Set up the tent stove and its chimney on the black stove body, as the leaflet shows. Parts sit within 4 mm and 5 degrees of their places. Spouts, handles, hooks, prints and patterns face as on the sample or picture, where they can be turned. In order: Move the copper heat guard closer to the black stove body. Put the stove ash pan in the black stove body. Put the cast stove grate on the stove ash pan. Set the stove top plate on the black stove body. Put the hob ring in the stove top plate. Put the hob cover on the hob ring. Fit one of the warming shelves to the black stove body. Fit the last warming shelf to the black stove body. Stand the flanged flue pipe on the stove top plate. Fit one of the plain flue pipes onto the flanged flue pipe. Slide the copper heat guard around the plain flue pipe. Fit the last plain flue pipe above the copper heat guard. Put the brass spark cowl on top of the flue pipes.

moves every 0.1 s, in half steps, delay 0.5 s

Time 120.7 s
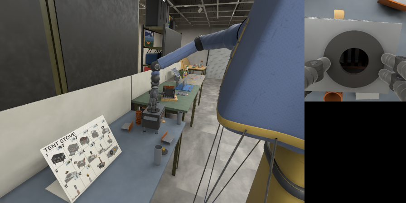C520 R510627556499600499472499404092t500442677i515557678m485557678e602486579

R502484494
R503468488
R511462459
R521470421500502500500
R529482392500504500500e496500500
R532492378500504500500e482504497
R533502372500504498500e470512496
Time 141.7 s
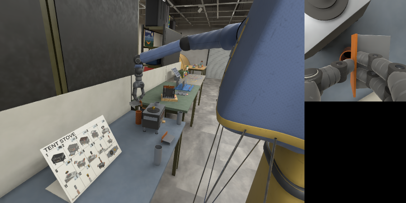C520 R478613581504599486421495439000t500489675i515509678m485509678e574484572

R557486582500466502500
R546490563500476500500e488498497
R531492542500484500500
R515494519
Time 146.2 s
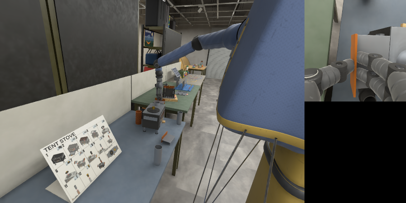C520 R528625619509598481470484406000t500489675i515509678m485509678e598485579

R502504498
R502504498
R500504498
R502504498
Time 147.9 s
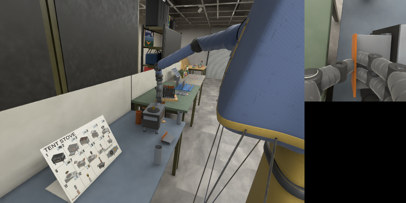C520 R527633619509598482469486406000t500489676i515508678m485509678e597490578

Rt500499500i500501500m500501500
Rt500498500i500503500m500503500
Rt500497499i500504500m500504500
Rt500492499i500510499m500509499
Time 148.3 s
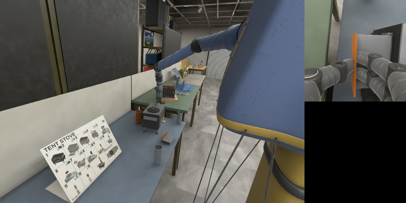C520 R527633619509598483469486406000t500488676i515508678m485509678e597490578

Rt500489500i500510500m500509500
Rt500494500
hold
Rt500501500
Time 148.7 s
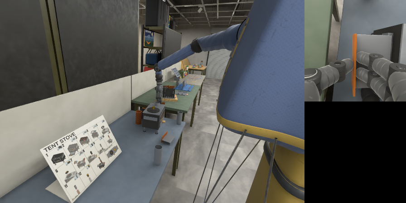C520 R528633619509598483469486406004t500485676i515511678m485512678e597490578

Rm500501500
hold
R500486498
R500470498
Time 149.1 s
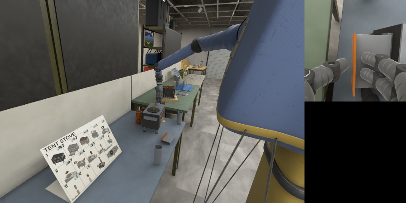C520 R528633619509598483469486406021t500477676i515521678m485521678e597490578

R503448486502496500500
R504430466504488502500e530460508
R506424438504480502500e541454509
R508434408506472502500
R510452386506466500500
R510462376506462500500
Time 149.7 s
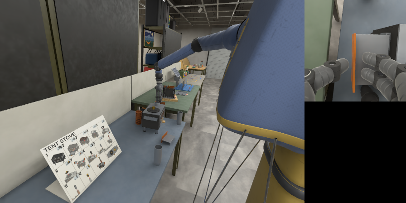C520 R527628618509598484470487405021t500478676i515521678m485521678e600487579

R508474376506460500500e520480501
R511482374506458500500
R510486376506456498500
R511492374506454498500
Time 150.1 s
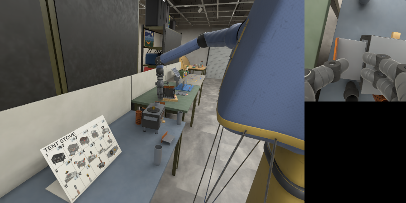C520 R529615602509599490489491401021t500478676i515521678m485521678e613478581

R508498376506454498500e472492498
R508506376506456496500
R508514376506456494500
R510524378506456494500
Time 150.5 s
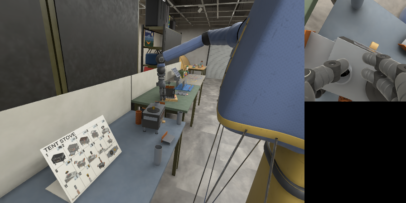C520 R531612576511599499519497402021t500478676i515521678m485521678e617474581

R510532382506458494500e415514486
R512542385507458492500e395522479
R510556390507460492500e384534474
R509572398507462492500e384548468
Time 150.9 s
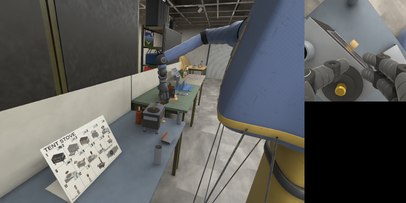C520 R532613551512599508550501413021t500478676i515521678m485521678e608473580

R506584416505466492500
R506596440505470492500
R506588464504478494500
R505566484502486498500e491570489
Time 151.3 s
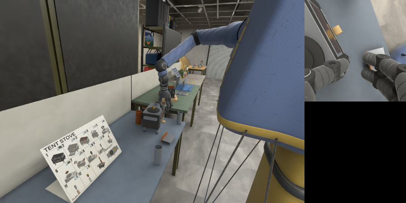C520 R534622529513598517573503432021t500478676i515521678m485521678e586477576

R502538494500494500500e516554501
Re522532505
hold
R498496496
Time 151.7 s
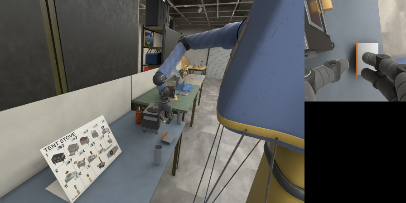C520 R535641516514596524586500450021t500478676i515521678m485521678e565491568

hold
hold
R502498498
R504498498
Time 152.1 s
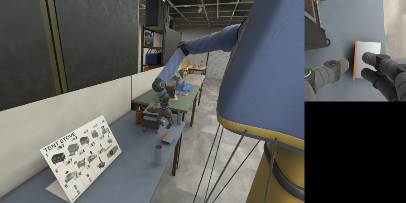C520 R535646516513596524588500452021t500478676i515521678m485521678e567498568

R504498498
hold
hold
R500514498
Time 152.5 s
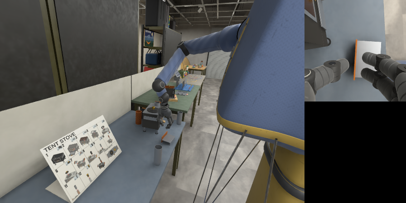C520 R535646515513596524588500452021t500478676i515521678m485521678e567498568

R500534498
R502556498
R500568498500500500500e507556492
R502564498e520566495
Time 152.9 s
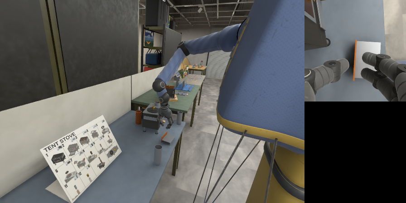C520 R535647515513596524588500452021t500478676i515521678m485521678e567499568

R502552498e520554497
R504538498
R500526498
R500512496
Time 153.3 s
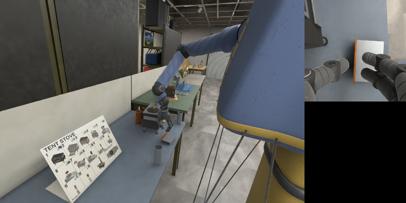C520 R535657515514596524588500452021t500478676i515521678m485521678e566506566

R500502498
hold
hold
Rt500503501i500496500m500496500
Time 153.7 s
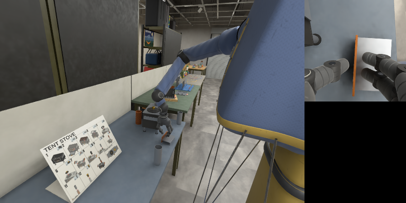C520 R535667515514596524588500452021t500478676i515521678m485521678e568515565

Rt500504501i500495500m500495500
Rt500504500i500495500m500495500
Rt500506500i500495500m500495500
Rt500506500i500495500m500495500
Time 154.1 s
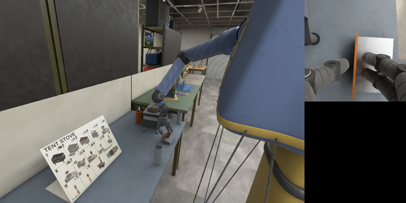C520 R535668516513596524588500452021t500478676i515521678m485521678e568515565

Rt500505500i500495500m500495500
Rt500505500i500494500m500495500
Rt500506500i500494500m500495500
Rt500500499i500498500m500495500
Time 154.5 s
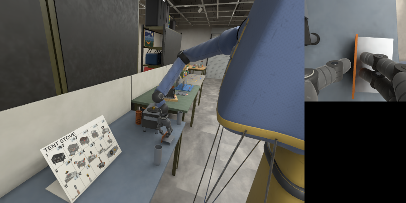C520 R535668516513596524588500452012t500482677i515516678m485516678e568515565

Rt500506497i500495498m500496498
R500498498t500515492i500488494m500489494
Rt500525487i500482491m500483491
Rt500526486i500480490m500481491
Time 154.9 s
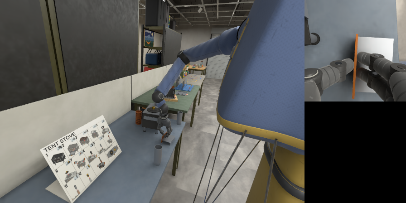C520 R535667516513596524588500452001t500488677i515511679m485511678e568515565

R500494498
R500478498m500481491
R500458498
R500426496
R500398496e513438519
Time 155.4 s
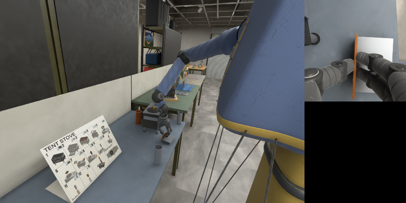C520 R535668516513596524588500452000t500489676i515509678m485510677e568515565

R500376496e515424521
R498370498500500498500e517422519
R494368498e515424515
R486374497500496498500e511428511
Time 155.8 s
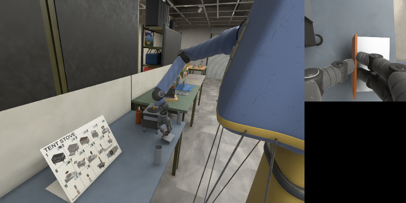C520 R535660516513596524588500452000t500489676i515509678m485510678e570511567

R482400497500474496500e504438506
R478430496500452494500e496450502
R476452494501436492500
R476464494501432492500e480446493
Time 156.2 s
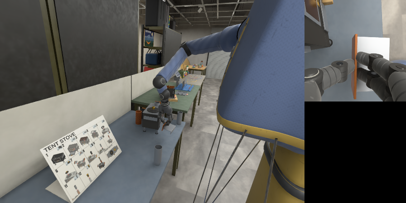C520 R534634516513596524588500452000t500489676i515509678m485510678e573495571

R478472496501432492500e488450495
R476472498500432494500e506468502
R478478496500432494500e518488507
R476478496502432494500e518490507
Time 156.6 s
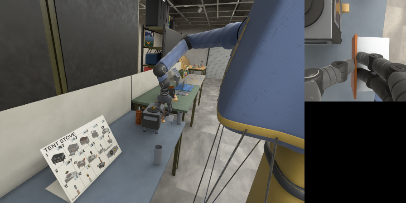C520 R530618516508596527598498480000t500489676i515509678m485510678e573484572

R472484496502432494500e520492507
R470486496504432494500e531500512
R468488498504430496500e541512517
R468490498504430496500e547516519
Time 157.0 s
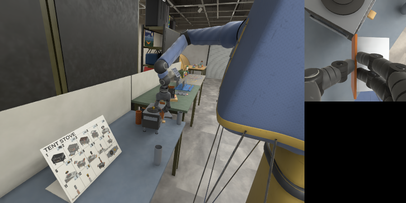C520 R525613516499596528596493528000t500489676i515509678m485510678e571476571

R468496498504434496500e545516517
R462492499504440498500e537500513
R464500496504458500500
R466498496502476500500
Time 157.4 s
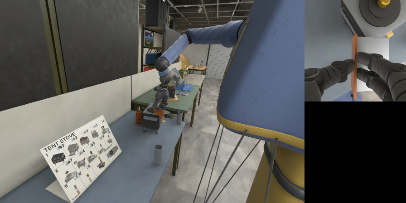C520 R518611516489596527570488571000t500489676i515509678m485510678e575475572

R478496495
R492496495500496500500
R502496496
hold
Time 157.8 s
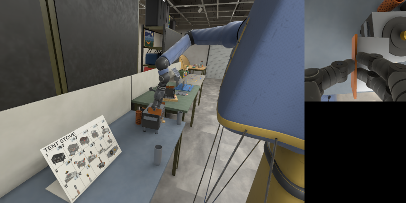C520 R510611516480595523536485592000t500489676i515509678m485510678e580476574

hold
hold
R480502493
R462512491
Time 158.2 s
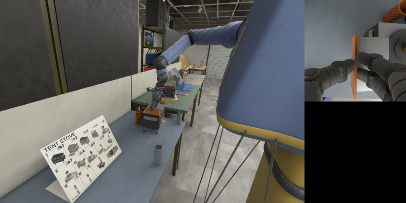C520 R507611515479595522531485594000t500489676i515509678m485510678e579476574

R456534497498500500500
R465552508
R485554515
R499540514500500502500
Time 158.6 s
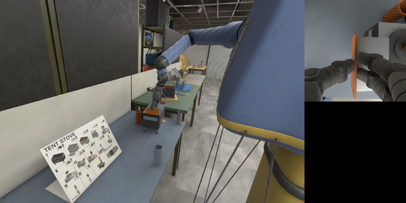C520 R506611515479595522531485594000t500489676i515509678m485510678e578477574

R506520506
R504504500
hold
hold
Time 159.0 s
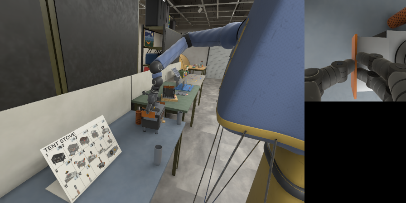C520 R499621517480596521531486594000t500489676i515509678m485510678e574483572

Rt500523487i500479489m500480490
R500500498e502498502
R500504498
R500506496
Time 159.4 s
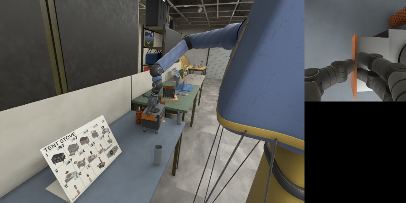C520 R499624518479595521531486594000t500489676i515509678m485510678e575485573

R502506496
R502504496
R500506498
R500506498
